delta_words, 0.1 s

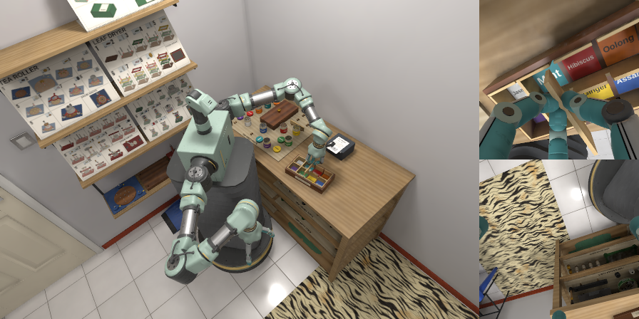R -95 1047 445, 0 100 0, 21 0 98, 142, tips 0 -82 147, 71 41 147, -71 41 147. L 234 1206 948, -11 99 7, 73 12 -67, 1, tips 0 11 147, 5 -5 146, -6 -5 145. Base. Camera 1306, -11 76 64, 99 14 0

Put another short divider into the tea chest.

R right 0 L down 3 away 1 tipaway 0 open 1t500485492i484511488m515510489 B500500500
